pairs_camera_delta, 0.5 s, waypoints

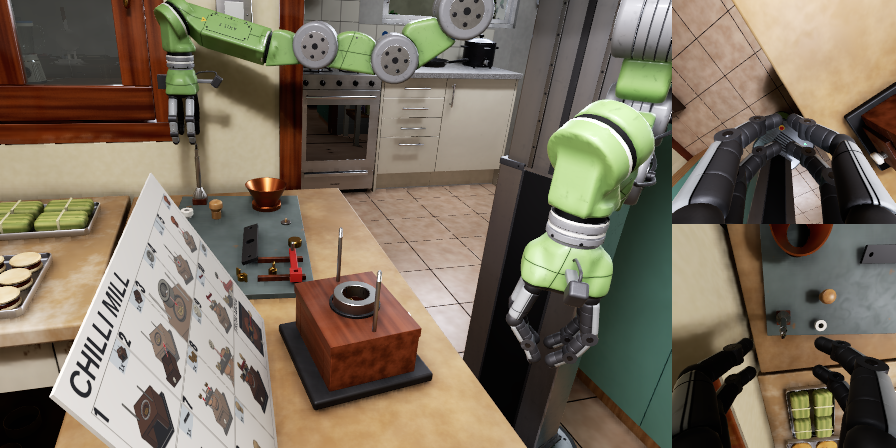R -357 -216 1154, -4 91 42, 15 42 -90, 68, tips 19 -42 147, 18 42 147, -18 42 147, -18 -42 147. L 257 150 599, -4 91 42, -94 -18 28, 4, tips 18 10 147, 18 -10 147, -18 -10 147, -18 10 147. Base. Camera 490, 5 -91 -42

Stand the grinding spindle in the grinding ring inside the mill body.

R: position x=+1 y=+36 z=+17 rotation rx=+0.1 ry=-1.7 rz=-0.4 grip=-38 thumb thumb_x=+0 thumb_y=+21 thumb_z=+0 index index_x=+0 index_y=-19 index_z=+0 middle middle_x=+0 middle_y=-19 middle_z=+0 ring ring_x=+0 ring_y=+19 ring_z=+0 | L: position x=+0 y=+0 z=+0 grip=-1 thumb thumb_x=+0 thumb_y=+0 thumb_z=-1 index index_x=+0 index_y=+0 index_z=+0 middle middle_x=+0 middle_y=+0 middle_z=+0 ring ring_x=+0 ring_y=+0 ring_z=+0 | base forward=+0 left=+0 turn_left=+0.0
